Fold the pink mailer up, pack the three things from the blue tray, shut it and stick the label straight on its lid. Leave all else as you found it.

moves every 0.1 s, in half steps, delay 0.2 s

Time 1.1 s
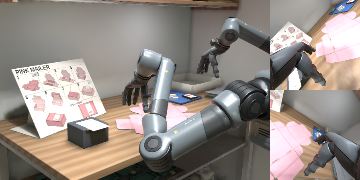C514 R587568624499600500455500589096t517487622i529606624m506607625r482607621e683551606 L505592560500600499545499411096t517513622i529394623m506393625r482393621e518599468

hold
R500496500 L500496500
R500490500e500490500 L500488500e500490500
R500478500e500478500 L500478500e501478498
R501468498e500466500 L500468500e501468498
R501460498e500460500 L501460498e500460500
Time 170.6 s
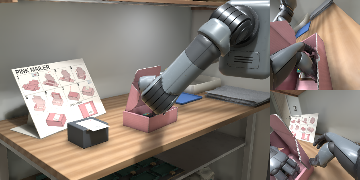C514 R525593639461570440409479535047t514517623i527581625m506581624r484581621e649537653 L527622602500600504464503407096t517514622i529394624m506393625r482393621e520563490

R474496480498498499500t505494501e479504505
R479500489498510499500 Lt502489503
R484502496500516500500t504499500e496486507 Lm500499500
R487500495500518500500t504502500e509514491
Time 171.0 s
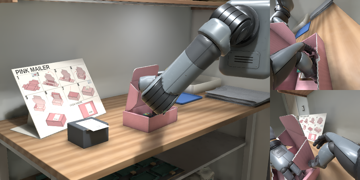C514 R521592633466569437406479528056t516508624i527581625m506581624r484581621e645538654 L527622602500600504464503407096t517514622i529394624m506392625r482393621e520563490

R484498492497524501500e523570458
R483498494497530501500t504504500
R488500501499524502500t504504500 Lt502488503
R493500505t504505500
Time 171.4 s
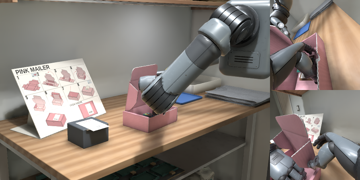C514 R518591632458570442411480541056t516508623i527581625m506581624r484581621e649548647 L527622602500600504464503407096t517514621i529394624m506393624r482393621e520563490

R494502504t503505501 Lt502488503
Rt503505501 Lm500500501
Rt502503501i500499500m500499500r500499500 Lt502487504
R496502500498504499500t500501500i499493500m500494500r501493500
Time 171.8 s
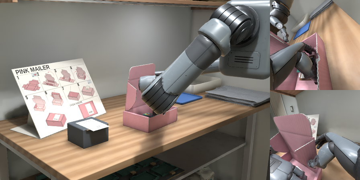C514 R518591632453569445414479547053t517511624i527581625m506581624r484581621e650552644 L527622602500600503464503407096t517514621i529394624m506392624r482393621e520563491

R496502500498506499500t499499500i499488500m500488500r501488500
R496502500500508500500i499488500m500488500r501488500 Lm500500501
R497502501500508500500i499488500m500488500r501488500 Lm500501501
R498504499498508499500t501500500i499488500m500488500r501488500
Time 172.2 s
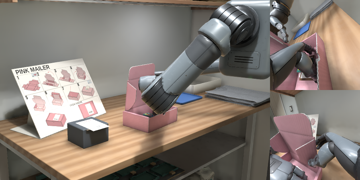C514 R518591632452569446415479548044t516512624i526572625m506573625r485573621e651555641 L527622602500600503464503407096t517513622i529394624m506392624r482393621e520563490

R497504501500508500500t502506499i500499499m500501499r500496500
R497504501500508500500t502508499i500501499m500504499
R497504501497508501500t502512499i500499499m500501499r500500499
R497504501497508501500m500497500r500496500 Lt503487503m500502501
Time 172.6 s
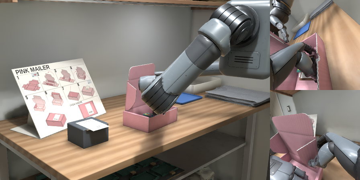C514 R518591632450570449418479553034t516514623i525564624m506566624r486563621e652559637 L527622602500600503464503407096t517513622i529394624m506392624r482393621e520563490

R496502503500508500500
R496502503500508500500t501505500i500497500m500497500r500496500
R497502501500508500500t501505500i500497500m500498500r500497500
R497502501500508500500m500498500r500497500
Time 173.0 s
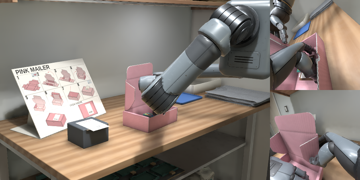C514 R519592631447569451420479556024t516521623i525561624m506563624r486560621e653563632 L527622602499600503464503407096t517513622i529394624m506392624r482393621e520563491

R497502501500508500500t502505500i500497500m500497500r500497500
R497504501498508499500m500497500r500497500 Lm500503502
R499504502498508499500t502505499i500496499m500497500r500497500 Lt502486504
R499502502500508500500t502507499i500495499m500496500r500497500
